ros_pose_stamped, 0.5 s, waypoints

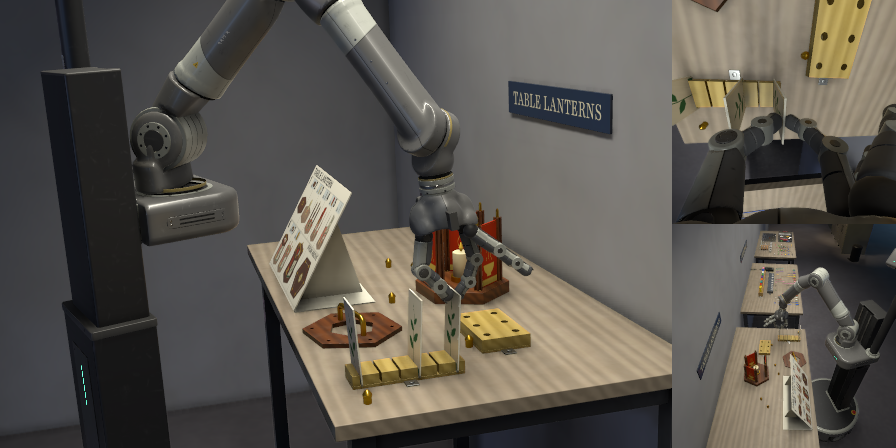R 389 -450 150, 12 -4 -99, 94 -31 12, 0, tips 0 -14 176, 30 124 157, 0 10 178, -30 125 157. Base. Camera -483 -1592 614, 48 85 -23, 86 -50 -6
pose: {position: {x: 0.3887, y: -0.4502, z: 0.1503}, orientation: {x: 0.808, y: 0.586, z: 0.037, w: 0.050}}
gripper: {position: 0.0004}
thumb: {thumb_x: 0.0000, thumb_y: -0.0139, thumb_z: 0.1759}
index: {index_x: 0.0303, index_y: 0.1245, index_z: 0.1571}
middle: {middle_x: 0.0000, middle_y: 0.0097, middle_z: 0.1785}
ring: {ring_x: -0.0303, ring_y: 0.1245, ring_z: 0.1572}
base: {forward: 0.0000, left: 0.0000, turn_left: 0.000}

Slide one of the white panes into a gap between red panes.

pose: {position: {x: 0.3887, y: -0.4502, z: 0.1903}, orientation: {x: 0.808, y: 0.586, z: 0.037, w: 0.050}}
gripper: {position: 0.0000}
thumb: {thumb_x: 0.0000, thumb_y: -0.0031, thumb_z: 0.1710}
index: {index_x: 0.0303, index_y: 0.1134, index_z: 0.1658}
middle: {middle_x: 0.0000, middle_y: -0.0066, middle_z: 0.1697}
ring: {ring_x: -0.0303, ring_y: 0.1145, ring_z: 0.1653}
